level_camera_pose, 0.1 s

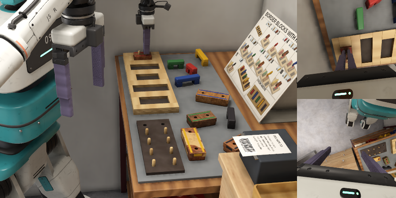R -131 437 769, 0 100 0, 36 0 93, 128. L 3 705 1634, 0 100 0, 13 0 -99, 9. Base. Camera 1591, 1 50 87, 100 -2 0
R467609442500600500536500593128 L501676659500600500513500401009 B500500500

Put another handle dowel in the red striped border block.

L501676659500600500513500401019
